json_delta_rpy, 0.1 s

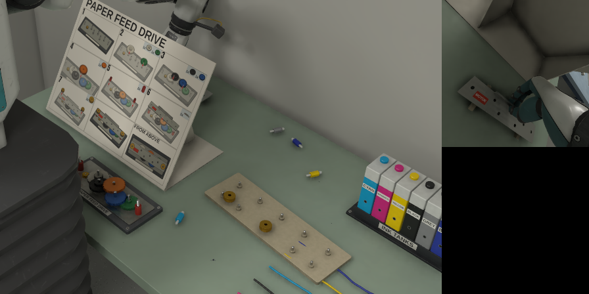R 130 -692 33, 17 -25 -95, 4 97 -24, 0, tips 15 39 124, 23 54 125, 6 53 125, -10 41 58, -22 40 53. Base. Camera -920 405 1042, 48 -61 -63, -76 -65 5

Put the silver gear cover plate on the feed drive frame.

{"arm": {"position": {"x": 1.0, "y": -1.9, "z": 9.6}, "ring": {"ring_x": 0.1, "ring_y": 0.5, "ring_z": -0.9}}}
